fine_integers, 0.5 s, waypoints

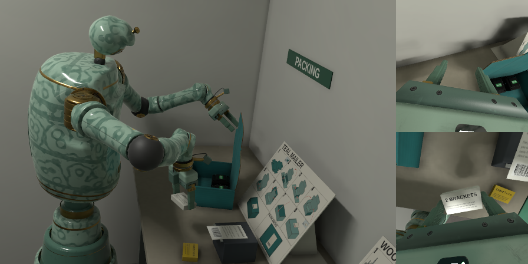R 394 -188 119, 11 8 -99, 54 -84 -1, 83. L 595 363 200, 75 -30 -59, -37 -93 1, 67. Base. Camera 359 -1589 869, 4 94 -34, 100 -1 10
39365,-18808,11880,-29613,-8605,-1977,8306,59525,36281,20049,26063,-4918,13255,6694,0,0,0

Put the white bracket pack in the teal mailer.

44247,-803,12026,-31007,-3020,-1920,8131,59504,36330,20074,26062,-4919,13261,6694,-5,-3,0
